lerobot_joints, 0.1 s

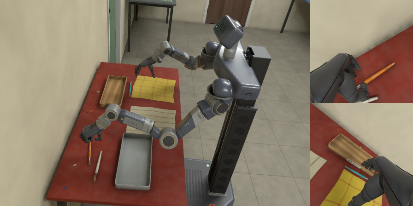R joints 69 61 -66 115 50 -90 27, 474 -292 171, 0 0 -100, 100 0 0, 96, tips 15 -12 123, 21 106 124, 4 106 125, -13 107 122, -28 104 102. L joints 20 55 -28 57 14 -71 15, 699 274 78, 0 0 -100, -98 -19 0, 20, tips 17 -22 107, 17 -71 108, 6 -44 74, -10 -40 66, -21 -39 60. Torso joints 530. Base. Camera 380 1297 1135, 1 -80 -60, -99 -7 8
{"right_j1.pos": 69.3, "right_j2.pos": 60.5, "right_j3.pos": -65.6, "right_j4.pos": 114.6, "right_j5.pos": 50.4, "right_j6.pos": -89.7, "right_j7.pos": 27.3, "right_grip.pos": 100, "right_thumb_x.pos": 15.0, "right_thumb_y.pos": -12.1, "right_thumb_z.pos": 123.1, "right_index_x.pos": 21.1, "right_index_y.pos": 105.7, "right_index_z.pos": 124.2, "right_middle_x.pos": 4.0, "right_middle_y.pos": 106.3, "right_middle_z.pos": 125.3, "right_ring_x.pos": -12.5, "right_ring_y.pos": 106.7, "right_ring_z.pos": 121.6, "right_little_x.pos": -28.1, "right_little_y.pos": 104.4, "right_little_z.pos": 102.2, "left_j1.pos": 19.9, "left_j2.pos": 54.9, "left_j3.pos": -28.0, "left_j4.pos": 56.9, "left_j5.pos": 14.1, "left_j6.pos": -70.7, "left_j7.pos": 15.3, "left_grip.pos": 21, "left_thumb_x.pos": 16.7, "left_thumb_y.pos": -22.1, "left_thumb_z.pos": 106.7, "left_index_x.pos": 17.1, "left_index_y.pos": -71.0, "left_index_z.pos": 107.9, "left_middle_x.pos": 6.0, "left_middle_y.pos": -43.6, "left_middle_z.pos": 74.3, "left_ring_x.pos": -9.5, "left_ring_y.pos": -40.5, "left_ring_z.pos": 66.1, "left_little_x.pos": -21.2, "left_little_y.pos": -39.3, "left_little_z.pos": 60.0, "t1.pos": 530.5, "forward.pos": 0.0, "left.pos": 0.0, "turn_left.pos": 0.0}

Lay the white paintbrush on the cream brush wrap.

{"right_j1.pos": 69.6, "right_j2.pos": 60.5, "right_j3.pos": -65.5, "right_j4.pos": 115.3, "right_j5.pos": 50.4, "right_j6.pos": -90.0, "right_j7.pos": 27.6, "right_grip.pos": 100, "right_thumb_x.pos": 14.9, "right_thumb_y.pos": -12.0, "right_thumb_z.pos": 123.1, "right_index_x.pos": 21.1, "right_index_y.pos": 105.6, "right_index_z.pos": 124.3, "right_middle_x.pos": 3.9, "right_middle_y.pos": 106.3, "right_middle_z.pos": 125.3, "right_ring_x.pos": -12.6, "right_ring_y.pos": 106.7, "right_ring_z.pos": 121.6, "right_little_x.pos": -28.2, "right_little_y.pos": 104.3, "right_little_z.pos": 102.2, "left_j1.pos": 20.2, "left_j2.pos": 54.5, "left_j3.pos": -28.0, "left_j4.pos": 57.9, "left_j5.pos": 14.1, "left_j6.pos": -71.2, "left_j7.pos": 15.3, "left_grip.pos": 21, "left_thumb_x.pos": 16.6, "left_thumb_y.pos": -22.1, "left_thumb_z.pos": 107.1, "left_index_x.pos": 17.1, "left_index_y.pos": -71.2, "left_index_z.pos": 107.9, "left_middle_x.pos": 6.1, "left_middle_y.pos": -43.6, "left_middle_z.pos": 74.4, "left_ring_x.pos": -9.6, "left_ring_y.pos": -40.5, "left_ring_z.pos": 66.1, "left_little_x.pos": -21.0, "left_little_y.pos": -39.3, "left_little_z.pos": 60.1, "t1.pos": 530.5, "forward.pos": 18.9, "left.pos": -9.4, "turn_left.pos": 1.7}
